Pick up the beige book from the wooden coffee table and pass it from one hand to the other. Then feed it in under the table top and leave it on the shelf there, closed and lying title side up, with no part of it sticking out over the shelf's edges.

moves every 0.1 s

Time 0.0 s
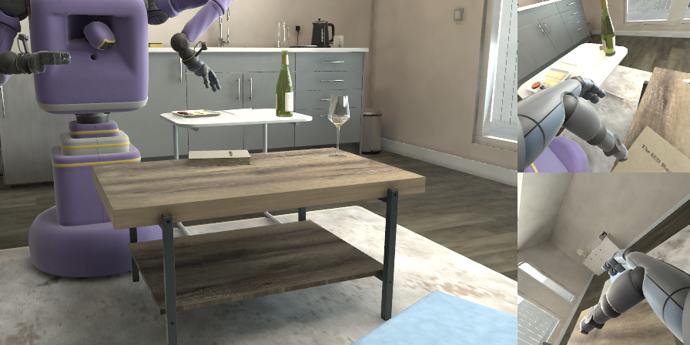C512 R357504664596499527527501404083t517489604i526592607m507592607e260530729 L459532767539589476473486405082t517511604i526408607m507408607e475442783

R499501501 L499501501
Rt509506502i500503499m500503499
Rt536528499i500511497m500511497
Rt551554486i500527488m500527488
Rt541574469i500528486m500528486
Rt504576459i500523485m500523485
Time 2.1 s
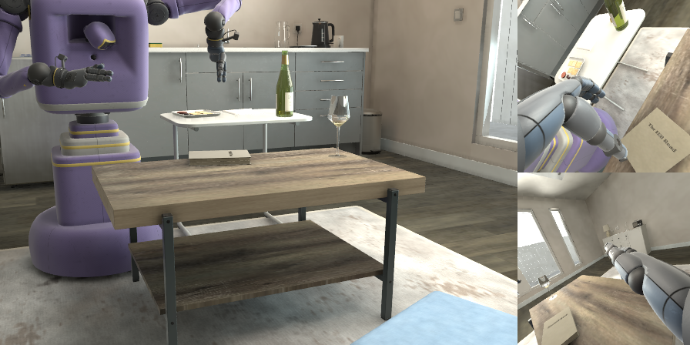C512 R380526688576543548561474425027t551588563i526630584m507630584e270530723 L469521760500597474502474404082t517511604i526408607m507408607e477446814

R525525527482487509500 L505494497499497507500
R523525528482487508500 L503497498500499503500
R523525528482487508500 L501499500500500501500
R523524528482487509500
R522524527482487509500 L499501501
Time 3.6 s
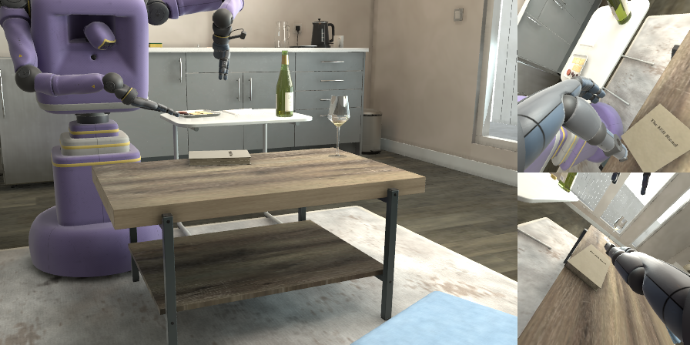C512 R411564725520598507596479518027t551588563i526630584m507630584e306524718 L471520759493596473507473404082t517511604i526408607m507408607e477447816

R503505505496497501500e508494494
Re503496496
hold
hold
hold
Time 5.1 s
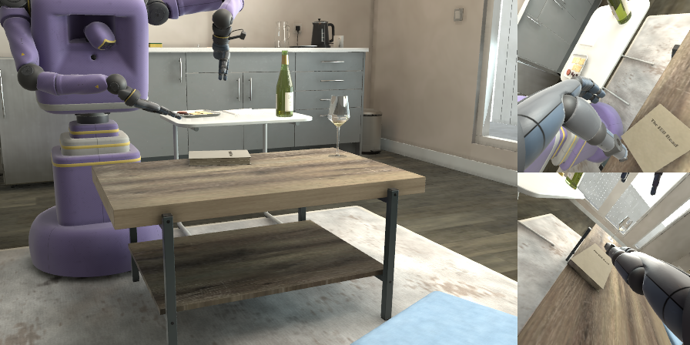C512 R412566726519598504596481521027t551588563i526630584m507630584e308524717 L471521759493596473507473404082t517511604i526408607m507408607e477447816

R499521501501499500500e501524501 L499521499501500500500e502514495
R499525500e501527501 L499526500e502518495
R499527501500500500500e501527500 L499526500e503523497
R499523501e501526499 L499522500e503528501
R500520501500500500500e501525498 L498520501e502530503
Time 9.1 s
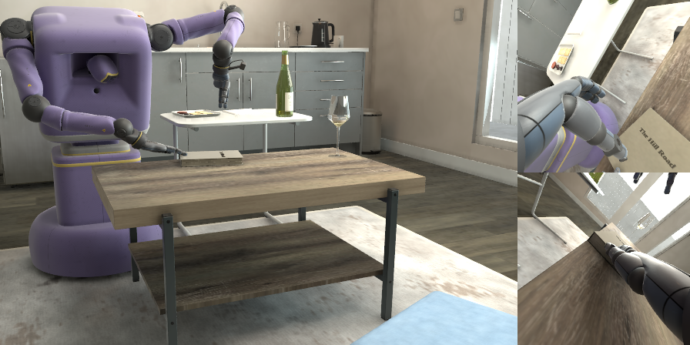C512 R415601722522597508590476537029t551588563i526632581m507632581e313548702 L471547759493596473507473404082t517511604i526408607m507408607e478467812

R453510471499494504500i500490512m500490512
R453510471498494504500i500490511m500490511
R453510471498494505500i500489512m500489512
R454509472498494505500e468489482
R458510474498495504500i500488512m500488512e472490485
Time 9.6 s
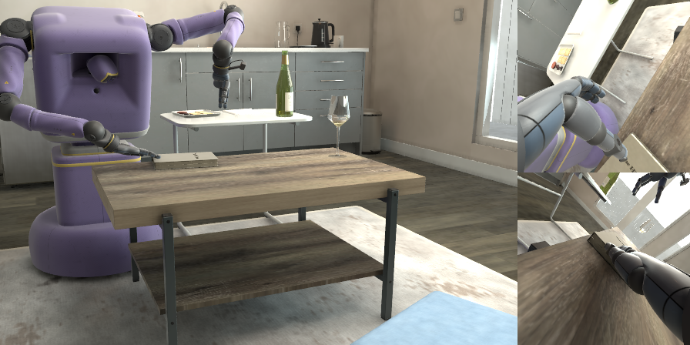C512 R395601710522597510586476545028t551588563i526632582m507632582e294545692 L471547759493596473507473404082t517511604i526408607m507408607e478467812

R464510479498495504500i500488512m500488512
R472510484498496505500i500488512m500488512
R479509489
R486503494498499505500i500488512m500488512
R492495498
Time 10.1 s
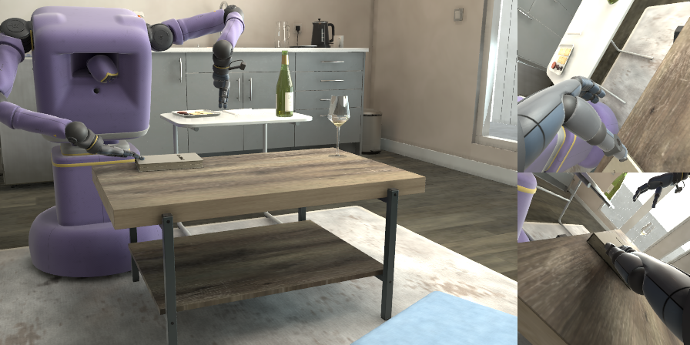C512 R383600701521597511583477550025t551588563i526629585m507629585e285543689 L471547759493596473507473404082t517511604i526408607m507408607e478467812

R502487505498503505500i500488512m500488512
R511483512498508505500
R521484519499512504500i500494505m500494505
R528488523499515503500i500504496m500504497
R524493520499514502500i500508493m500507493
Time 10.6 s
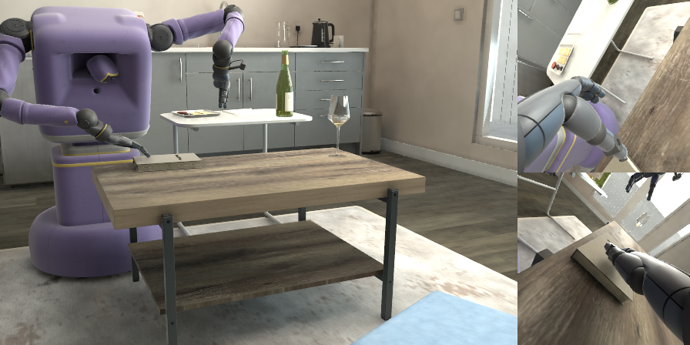C512 R389593707516598507591482539014t551588563i526617596m507617596e290543689 L471547759493596473507473404082t517511604i526408607m507408607e478467812

R517495513500510501500i500508492m500508492
R508498506500505500500t501500500i500508492m500508492
hold
hold
Rt501500500
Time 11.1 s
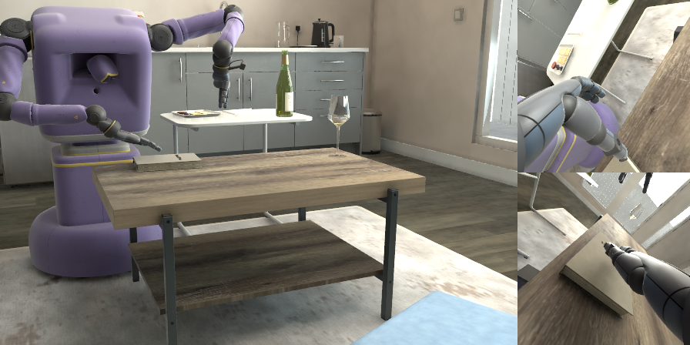C512 R396591711516599504595483527026t553588563i526629585m507629585e294546692 L471547759493596473507473404082t517511604i526408607m507408607e478467812

R499501501500501500500t500500501i500501499m500501499
R499504502500502500500t499500500 L498501501499500500500
R499509504500504501500t499500500 L498501501498500501500
R499515505500506501500t499501500 L497501502497499502500
R499519506499506500500 L496502503496498502500
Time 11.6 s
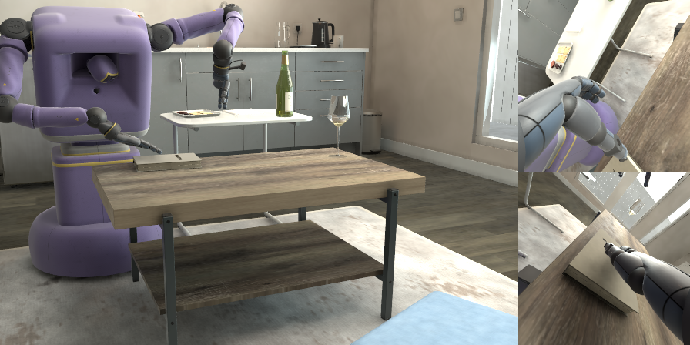C512 R395595713515599504596484521027t552588563i526630584m507630584e293548695 L470547759492595470508471405082t517511604i526408607m507408607e477466813

R499519504499504500500 L495503503494498503500
R499517502500502500500 L495503503493498504500
R499514500i500500499m500500499 L494503503494498504500
R497514499i500499501m500499501 L494503503494498504500
R493511498i500497504m500497504 L495504503493498504500
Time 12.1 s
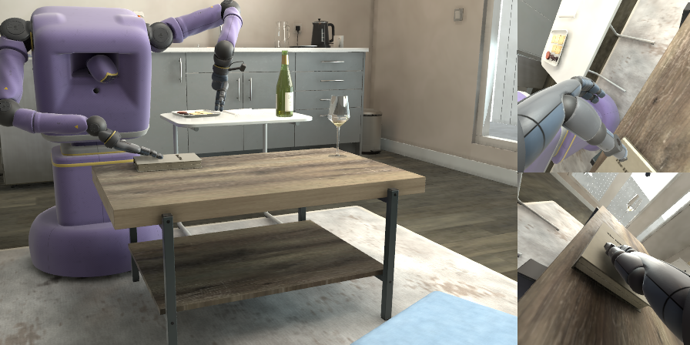C512 R396601714518598503597481518030t552588563i526634579m507634579e292551699 L467548760487590459514461409082t517511604i526408607m507408607e474461817

R487508496i500495507m500495507 L495503503493498504500
R477507493i500493509m500493509 L494503503494499504500
R467507489 L494503503494499503500
R458507486i500492510m500492510 L495503503494498503500
R452507484499501504500i500491511m500491511 L495502502495498503500
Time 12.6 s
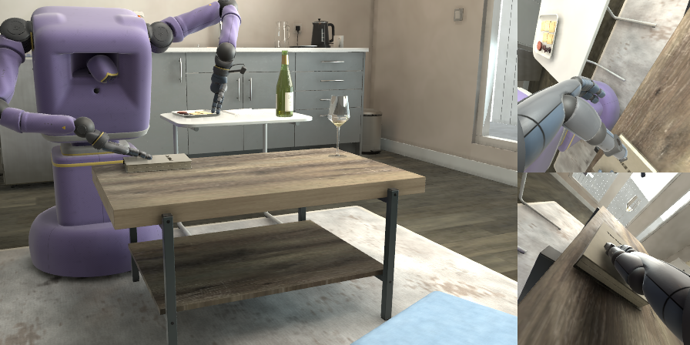C512 R384601710519598503597481518030t552588563i526634579m507634579e281550696 L465550761482584448520452415082t517511604i526408607m507408607e471458821

R449507483i500491512m500491512e459483489 L496501502496499502500
R449508482500501504500i500490512m500490512 L497501501
R449508482i500490512m500490512 L499501501
R449508484i500490512m500490512
R454509485499501505500i500490511m500490511
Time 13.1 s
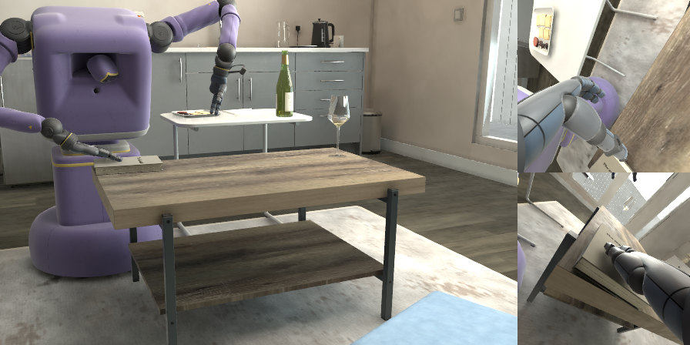C512 R363600702520598503597480517029t552588563i526632581m507632581e259540693 L464550762481581445522449417082t517511604i526408607m507408607e471457822

R461509487
R470509491i500491510m500491510
R477508494i500490511m500490511
R485499496i500489512m500489512
R491487498i500488512m500488512
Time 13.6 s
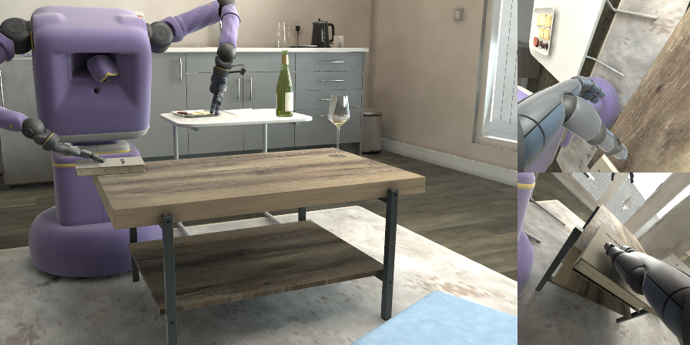C512 R349600697519598502597481516028t552588563i526631583m507631583e250533692 L464550762481582445522449417082t517511604i526408607m507408607e471457822

R496470499i500490510m500490510
R498457500i500493506m500493506
R500460501i500505496m500505496
R500472500i500509492m500509492
R500486500 L499501500
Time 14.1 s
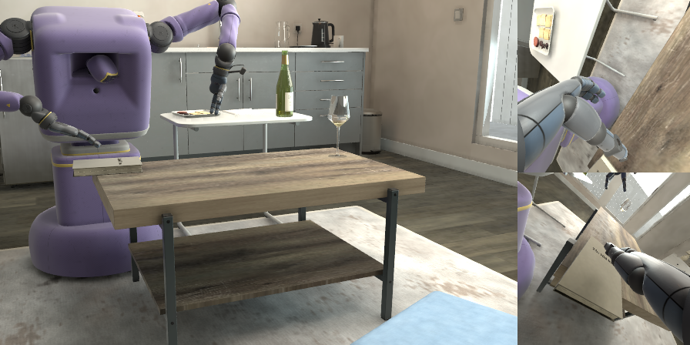C512 R347582697515599502597485516021t552588563i526625590m507625590e246527690 L464550762481582445522449417082t517511604i526408607m507408607e470457822

hold
Ri500503497m500503497
R499501501i500502497m500502497
Ri500501499m500501499
Rt510491506i500495505m500495505
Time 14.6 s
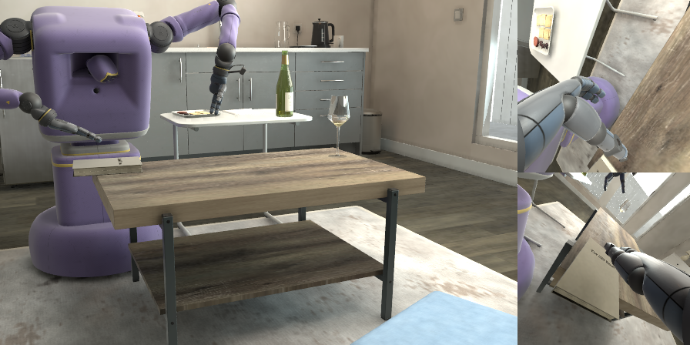C512 R347580697515599502598485516026t552588563i526630585m507630585e245526690 L464550762481582445522449417082t517511604i526408607m507408607e471457822

Rt519468520i500487512m500485513
Rt509442535i500472519m500471519
Rt478423537i500470516m500469516
Rt450426524i500477510m500477510
Rt454451510i500486504m500486504
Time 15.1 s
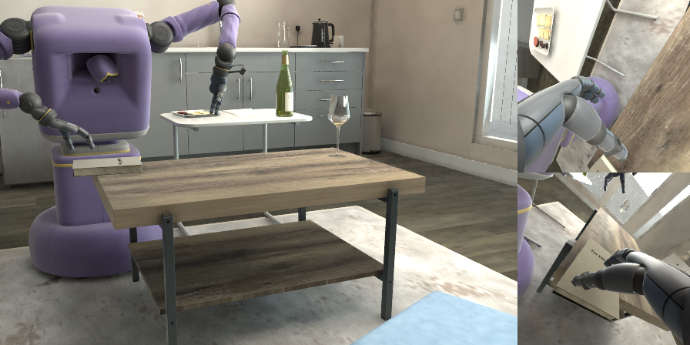C512 R347581697515599502597485516068t547515605i526598605m507598605e245526690 L464550762481582445522449417082t517511604i526408607m507408607e471457822

Rt471474499
Rt488490497
R500500500501501500500t495505500i500493500m500493500 L499501501499499500500t500495501i500506500m500506500
R499500499503503500500t498512501i500488500m500488500 L498503502495498501500t500489501i500512500m500512500
R497500498506506501500t500514501i500488500m500488500 L495505503491497502500i500512500m500512500
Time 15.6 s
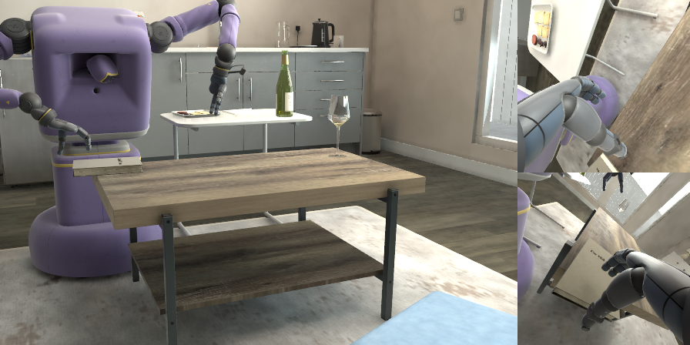C512 R347580697515599504598484514076t517495605i526587607m507587607e245526690 L464551762481580443523447418077t517506605i526413607m507413607e470456823

R494500497511512502500i500489500m500489500 L492508504484495504500t500488500i500512500m500512500
R492500496516516502500t500505500i500495500m500495500 L488511504478494506500t500491501i500505500m500502500
R491500495517517502500t500503499i500499500m500501500e492493501 L488512505477493505500t500495500i500504500m500504500
R491500495516516503500t500509498i500496500m500499500 L489513504479493504500t500488500i500508500m500504500
R492500496516516502500t500498499i500498500m500498500 L490513503480493504500t500500499i500501500m500501500
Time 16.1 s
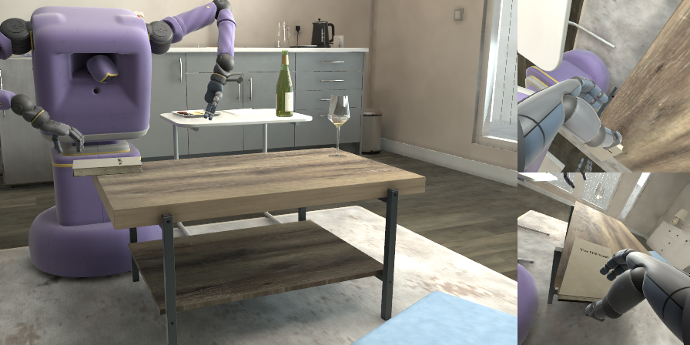C512 R344580695515596524598488487057t517506606i526578607m507578607e241524692 L459555763482555419536427442055t517494606i526423607m507423607e464459834

R491500496516516502500t500506500i500491500m500495500 L489514501481494502500t500502500i500501500m500501500
R491500496516517503500t500495500i500499500m500499500 L487516497482495498500i500499500m500499500
R491501495517517503500 L486518494483496496500
R489501495520520503500 L485523488485496491500
R487501495523523503500 L483530480488496484500
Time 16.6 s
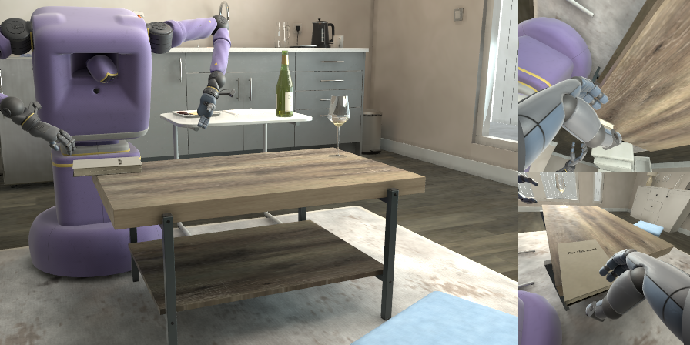C512 R338579693524583550587504451054t517506606i526575607m507575607e236522695 L452563759494522403537410477053t517495606i526425607m507425607e462477844

R487501495524524504500 L483531477491497481500
R487502494524524504500 L485528478494497481500
R489503496524524504500 L488523482496497483500e535525443
R492506497526524504500 L491518488498498488500e525520451
R495509498527523504500 L495511493498498492500
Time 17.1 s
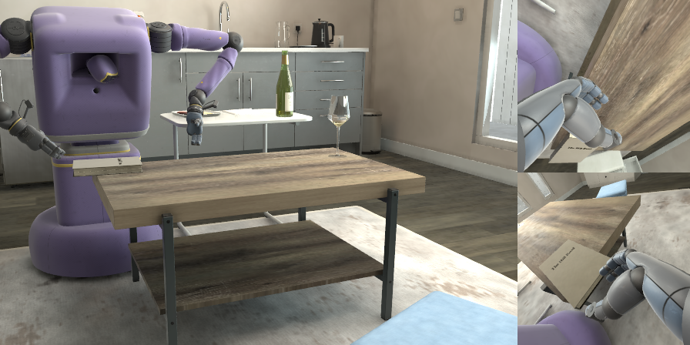C512 R333580691547557568557539428055t517505606i526575607m507575607e232520699 L445576748503510401508401490054t517495606i526425607m507425607e478494820

R498513499528523505500 L498505497
R501515501529523505500
R503516502529523505500
R504516502529523505500
R504516502529522505500e506508499
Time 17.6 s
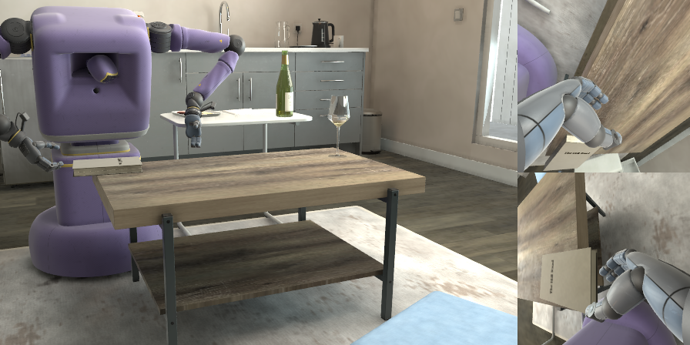C512 R334586691573524564523580444055t517505606i526575607m507575607e233525701 L445577747504509401505401491054t517495606i526425607m507425607e479496816

R504516502529522505500e506507499
R504516502528523505500e505508501
R504515504527521504500e504508502
R503513503523518504500
R502510502518514503500
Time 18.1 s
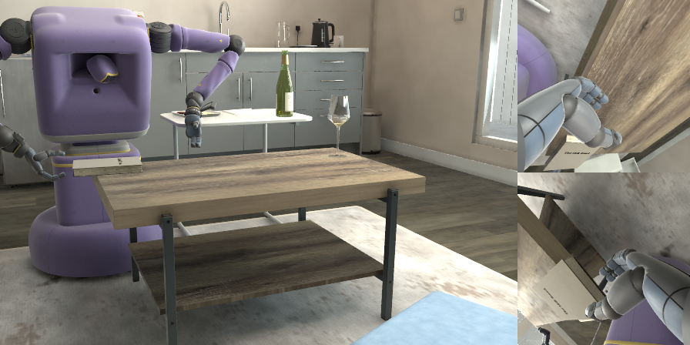C512 R337593691592504538502599487055t517505606i526575607m507575607e236529702 L445577747504509401505401491054t517495606i526425607m507425607e479496817

R501507502513510502500
R501505501508506501500
hold
R500501500
hold
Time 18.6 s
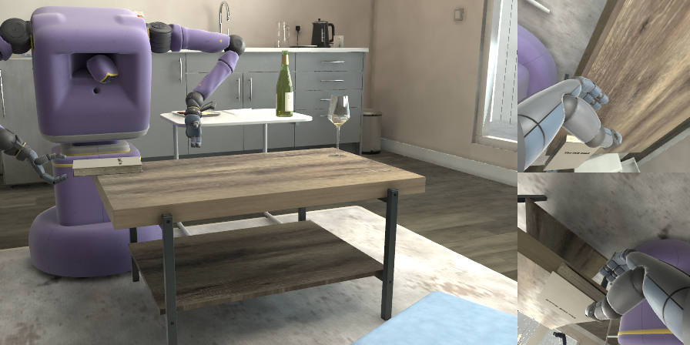C512 R338595692596501529499600500055t517505606i526575607m507575607e237531702 L445577747504509401505401491054t517495606i526425607m507425607e479496817

hold
hold
hold
L500502500
hold
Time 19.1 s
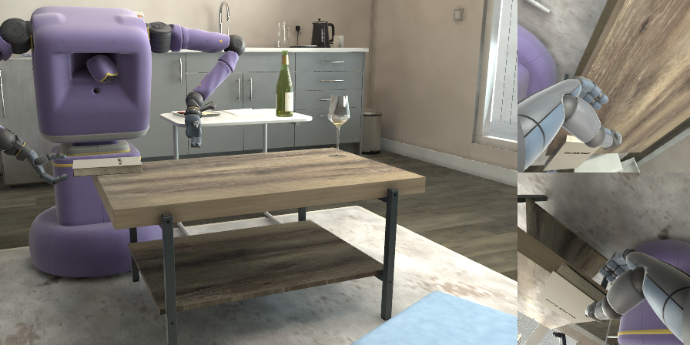C512 R338595692596501529499600500055t517505606i526575607m507575607e237531702 L445577747504509401505401491054t517495606i526425607m507425607e479496816

L500502501
hold
hold
R503501500t500503500i500495500m500495500 L491501502499500500500
R508502500t500509500 L481502504497499499500e503511488
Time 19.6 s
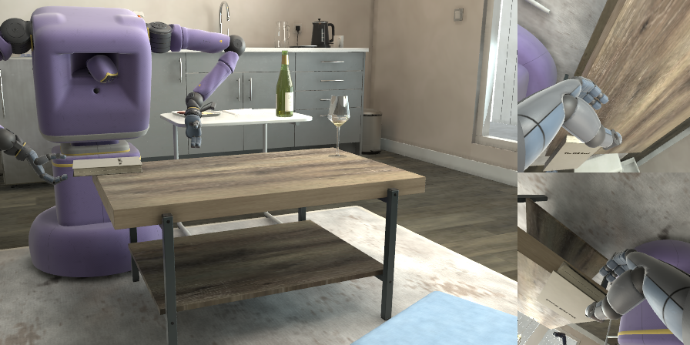C512 R339595691596501529499600500054t517505606i526575607m507575607e237531702 L444577747504509400505400492054t517495606i526425607m507425607e480496815

R515502501i500495500m500495500 L467503506495497498500e502529476
R520502503t500503500i500495500m500495500 L456503509494494498500e498545471
R524502505499501500500t500503500i500496500m500496500 L451501510493492497500e489559469
R526502507t500506499i500494499 L452500511493491496500
R526501508500500500500t500502500i500498500m500498500 L463500509494492497500
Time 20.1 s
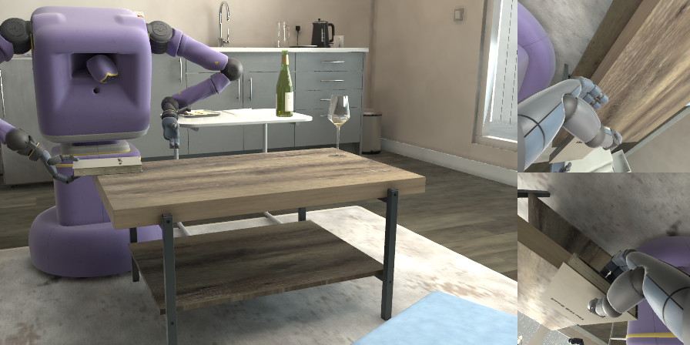C512 R350596693596501528499600499038t517514606i526567607m507567607e245535698 L422577751515497401500400503054t517495606i526425607m507425607e475523800

R524501508t500510498i500491498m500495499 L476500507496494498500e481533497
R518501506t500498500i500501500m500501500 L488501504e490514504
R511501504i500501500m500501500
R505501502m500503501 L500501500
hold
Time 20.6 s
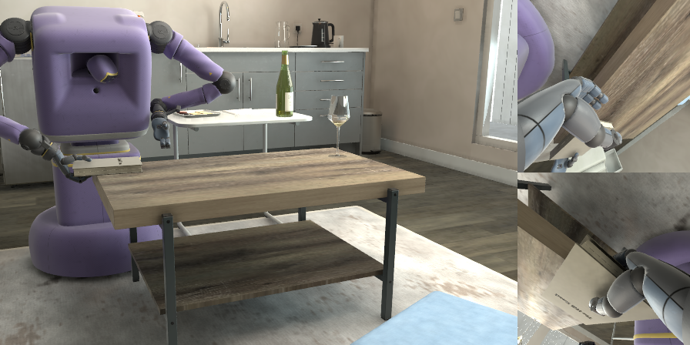C512 R359596696596501529499600500036t517515606i526566606m507566606e251538696 L416577753520494402498400506054t517495606i526425607m507425607e470532800

hold
Rt500506500i500495500m500495500
Rt500506500
Ri500495500m500495500
Rt500504500m500499500
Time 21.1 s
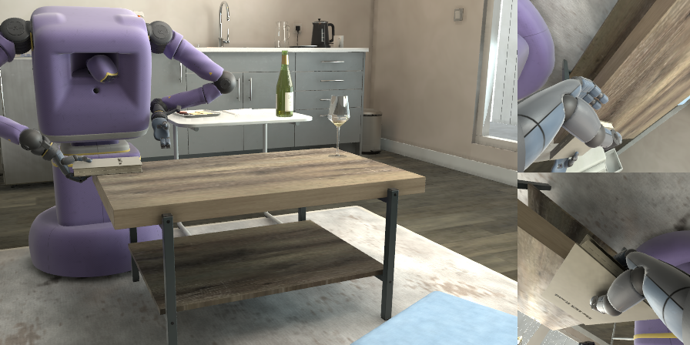C512 R358596696596501529499600500028t517519606i526563607m507563607e251538696 L416577753520494402499400506054t517495606i526425607m507425607e470532800

R500500500t500504500i500500499
Rt500504500i500501500m500501500
Rt500499500i500499500m500499500
Rt501511497i500490497m500494498
Rt502524492i500480493m500488497
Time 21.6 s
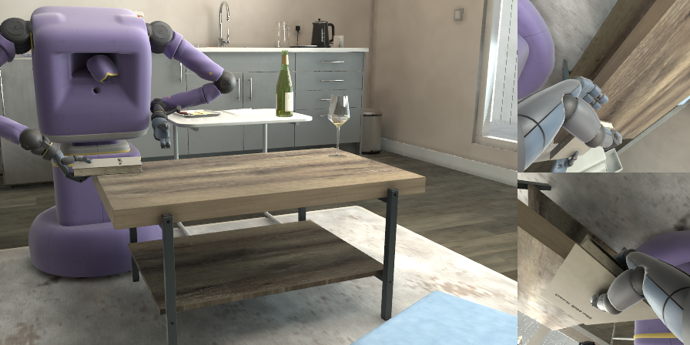C512 R358596696596501529499600500025t517522606i526563607m507563607e251538696 L416577753520494402499400506054t517495606i526425607m507425607e470532800

Rt504533485i500475489m500486495
hold
Rm500486496
hold
hold
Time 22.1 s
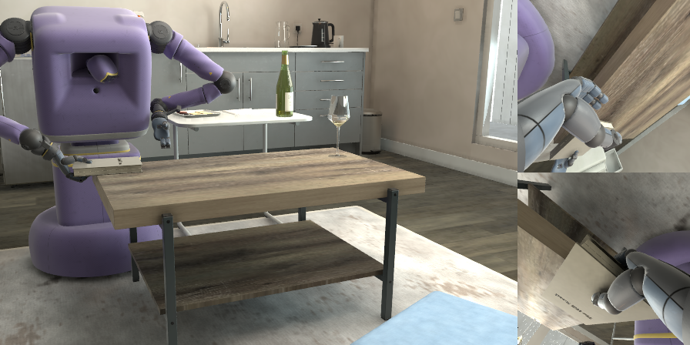C512 R359596696596501529499600499021t517524605i526561606m507561606e251538696 L416577753520494402499400506054t517495606i526425607m507425607e470532800

hold
R500497500
R500493500501500499500
R500486501501500497500
R502481502501500496500
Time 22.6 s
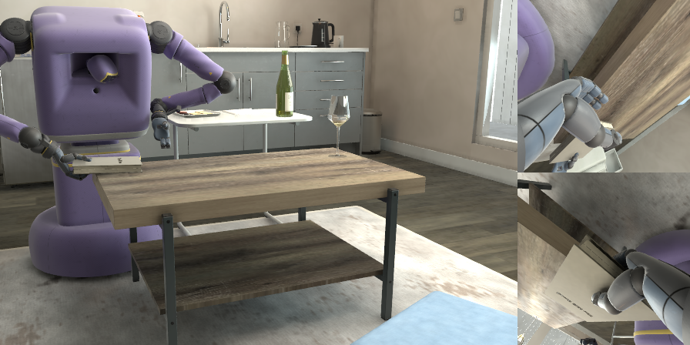C512 R358593696596500529500600500022t517524605i526561606m507561606e250537696 L416577753520494402499400506054t517495606i526425607m507425607e470532800

R507478504501501495500
R513477508501501495500
R522480513501501495500
R530484518500501496500
R537489523499501497500
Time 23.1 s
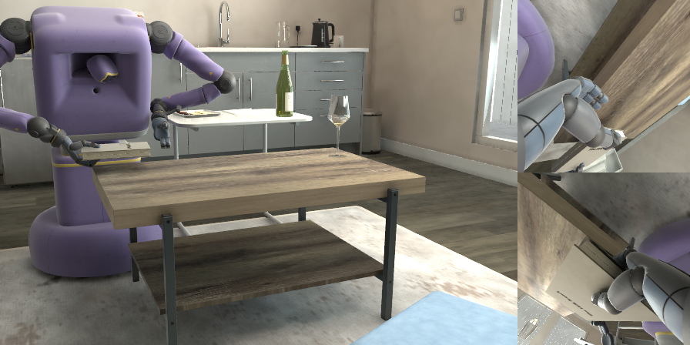C512 R366583700596494527506600501022t517524605i526561606m507561606e253539696 L416577753520494402499400506054t517495606i526425607m507425607e470532800

R541491525499502497500
R543492526499502498500e534538531
R543492525499502498500e537540542
R543492525499503498500e541536547
R541492525498503498500e543529548
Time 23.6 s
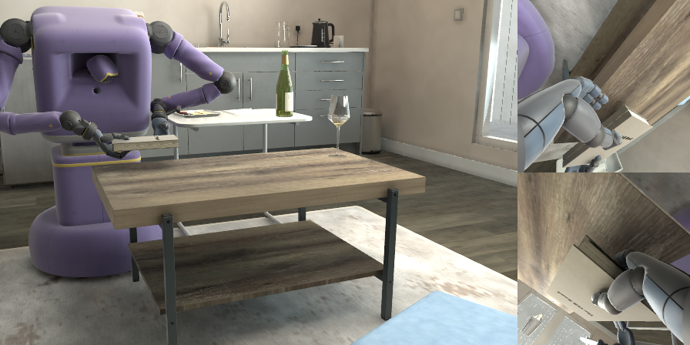C512 R388578712597492524509600498022t517524605i526561606m507561606e272558714 L416577753520494402499400506054t517495606i526425607m507425607e470532800

R536494522498502498500e539520541
R530495518
R521496513500501498500
R513497509500501498500
R506498505
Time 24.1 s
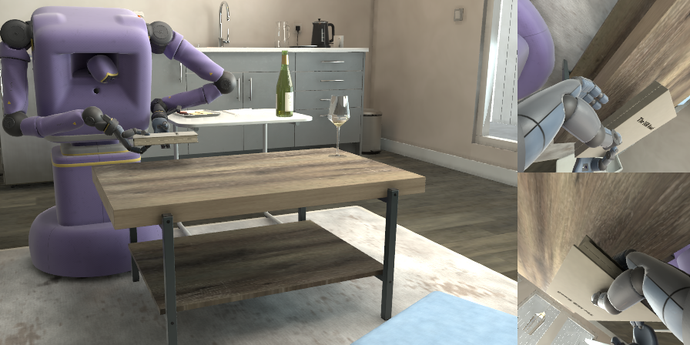C512 R405575722597491521510599496022t517524605i526561606m507561606e287565728 L416577753520494402499400506054t517495606i526425607m507425607e470532800

hold
hold
hold
L499501496500500499500t500495500i500505500m500505500
L500501490
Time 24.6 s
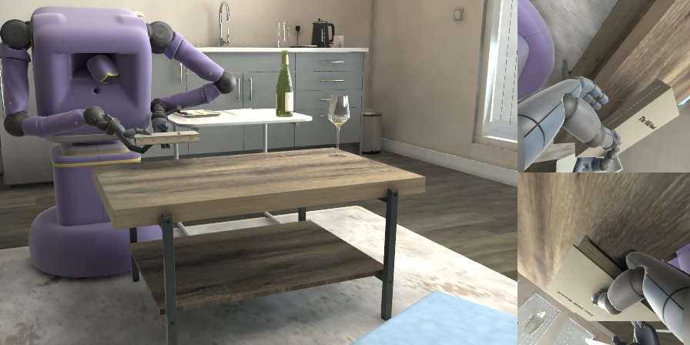C512 R406575722597491521510599496022t517524605i526561606m507561606e287565728 L416577753520494402498400506052t517494606i526426607m507426607e470532799

L502501483500500498500i500505500m500505500
L503501478t500496500i500505500m500505500
L504500476t500496500
L504499477
L503499483t500493499i500506499m500503499
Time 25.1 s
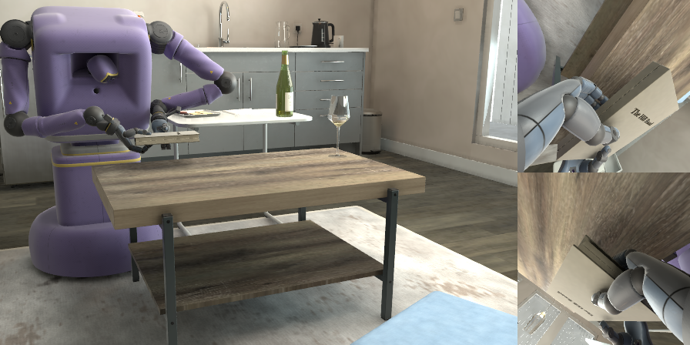C512 R406575722597491521510599496022t517524605i526561606m507561606e287565728 L418577741520493402496400506039t517488606i526433607m507433607e470532795

L502500489t500498500i500501500m500501500
L501500495
Lt500502500
Li500499500m500499500
Lt500495500i500505500m500505500
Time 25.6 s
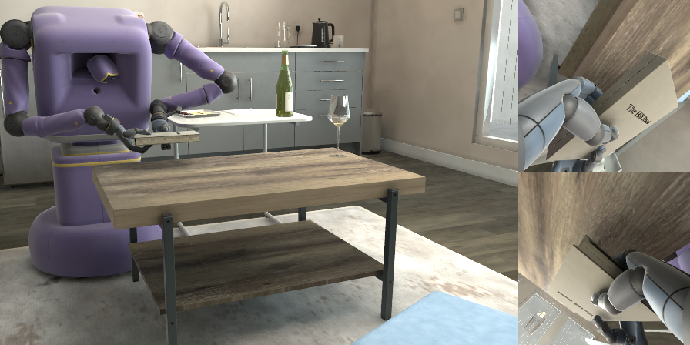C512 R406575722597491521510599496022t517524605i526561606m507561606e287565728 L419577738520493402497400506036t517486606i526434607m507434607e471531793

L499501500t500495500
Li500505500m500505500
Lt500496500i500505500m500505500
Lt500496500i500505500m500505500
Lt500501500i500503500m500501500
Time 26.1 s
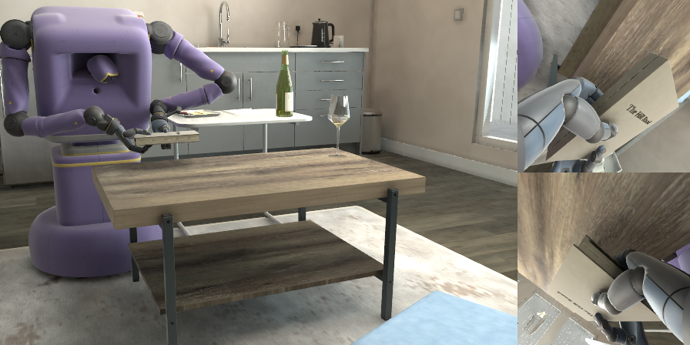C512 R406575722597491521510599496022t517524605i526561606m507561606e287565728 L419577738520493402497400506025t517481606i526440607m507440607e471531793

Lt501488497i500508497m500504498
Rt502531486 Lt502474492i500516493m500509497
Lt504465486i500523489m500512495
hold
Lt504466486i500524489m500514495
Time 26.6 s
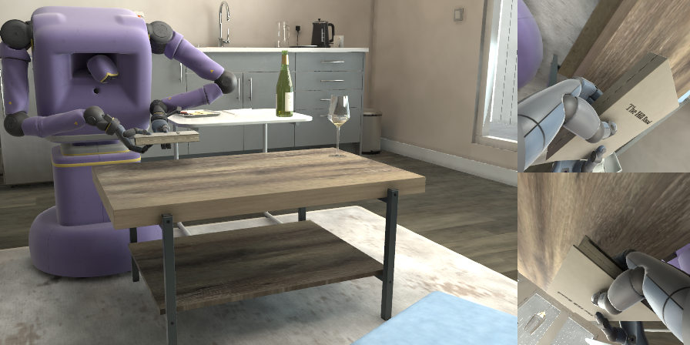C512 R406575722597491521510599496022t517524605i526561606m507561606e287565728 L419577738520493402497400506021t517479605i526442606m507442606e471531793

hold
hold
hold
hold
L499500501
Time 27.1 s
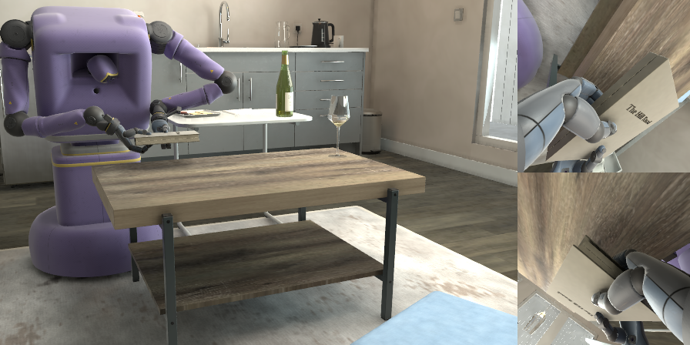C512 R406575722597491521510599496022t517524605i526561606m507561606e287565728 L419577738520493402496400506021t517479605i526442607m507442607e471531793

hold
hold
L499500500
hold
R500500501500500500500t502525490i500482493m500490497
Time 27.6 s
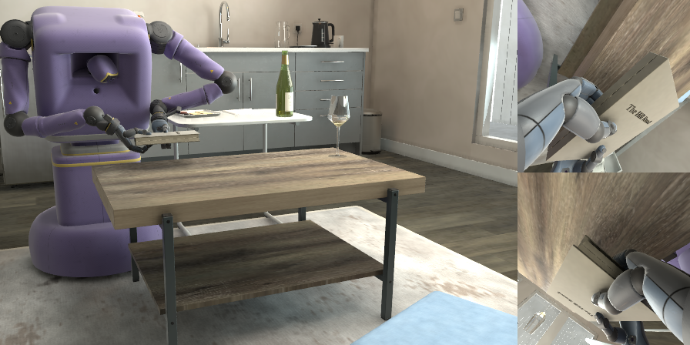C512 R406575722597491521510599496022t517524605i526561606m507561606e287565728 L418577738520493402496400506021t517479605i526442607m507442607e471531793

Rt500509498i500494498m500497499
Rt500499500i500501500m500501500
Rt500497500i500503500m500503500
R499501501t500495499i500505500m500505500
Rt500488500i500509500m500509500
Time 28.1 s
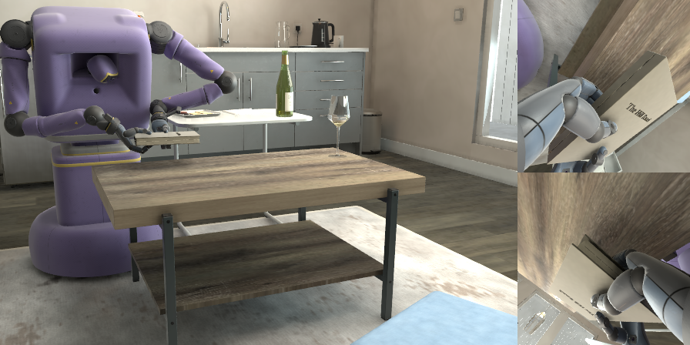C512 R406575722597491521510599496029t517521605i526565606m507565606e287565728 L418577738520494402497400506021t518479606i526442607m507442607e471531793

Rt500491500i500509500m500508500
Rm500502500
R498501500t500494500i500505500m500503500
R493502499t500483500i500515500m500513500
R486502497t500480499i500520500m500520500
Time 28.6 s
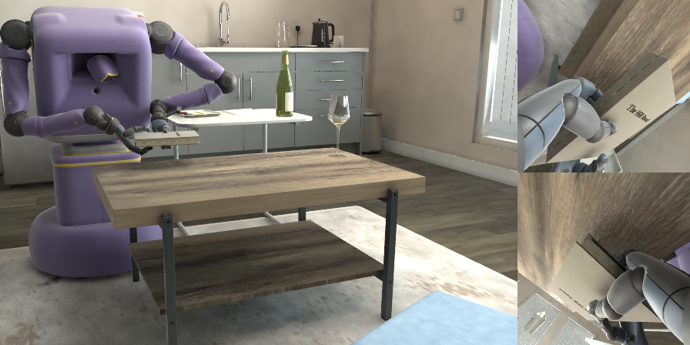C512 R405575722597491521510599496052t517507606i526575606m507575606e286565728 L418577738520494402497400505021t518479606i526442607m507442607e471531793

R476502495t500481498m500516500
R467502493m500509500e470498505 L499499501
R458499491t500495499 L499500507500499500500
R454495491 L498502514501499501500
R457492491 L497504524502498502500e500500508
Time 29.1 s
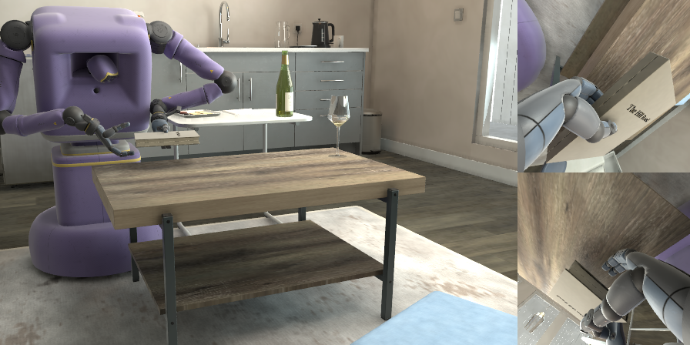C512 R386575718597492521510599496083t517489604i526592607m507592607e268562729 L418577741521495402498400504021t518479606i526442607m507442607e471531795

R465490493 L496506534503497503500e499501512
R475491495 L495508544504496504500e497501518
R484493497 L494508550505495505500t502466485e495499527
R492496498 L494509553506495505500e495497531
L494509553506495505500e495497528
